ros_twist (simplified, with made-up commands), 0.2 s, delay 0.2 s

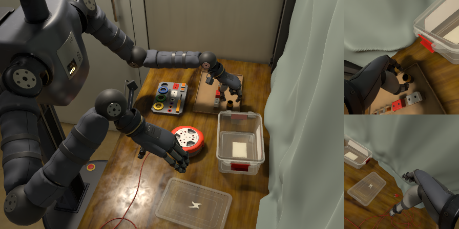R 490 -312 383, 0 0 -100, 100 0 0, 96, tips 15 -12 123, 21 106 124, 4 106 125, -13 107 122, -28 104 102. L 651 289 58, 3 0 -100, -100 -1 -3, 25, tips 15 -19 124, 15 -75 125, 7 -44 75, -10 -40 66, -21 -39 60. Base. Camera 646 -854 1123, -16 68 -72, 98 19 -4

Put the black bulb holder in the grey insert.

right_twist: {linear: {x: 0.000, y: 0.000, z: 0.000}, angular: {x: 0.00, y: 0.00, z: 0.00}}
right_gripper: {position: 0.096}
right_thumb: {thumb_x: 0.000, thumb_y: 0.000, thumb_z: 0.000}
right_index: {index_x: 0.000, index_y: 0.000, index_z: 0.000}
right_middle: {middle_x: 0.000, middle_y: 0.000, middle_z: 0.000}
right_ring: {ring_x: 0.000, ring_y: 0.000, ring_z: 0.000}
right_little: {little_x: 0.000, little_y: 0.000, little_z: 0.000}
left_twist: {linear: {x: 0.002, y: 0.002, z: -0.024}, angular: {x: 0.00, y: 0.00, z: 0.00}}
left_gripper: {position: 0.025}
left_thumb: {thumb_x: 0.000, thumb_y: 0.000, thumb_z: 0.000}
left_index: {index_x: 0.000, index_y: 0.000, index_z: 0.000}
left_middle: {middle_x: 0.000, middle_y: 0.000, middle_z: 0.000}
left_ring: {ring_x: 0.000, ring_y: 0.000, ring_z: 0.000}
left_little: {little_x: 0.000, little_y: 0.000, little_z: 0.000}
cmd_vel: {linear: {x: 0.000, y: 0.000}, angular: {z: 0.00}}
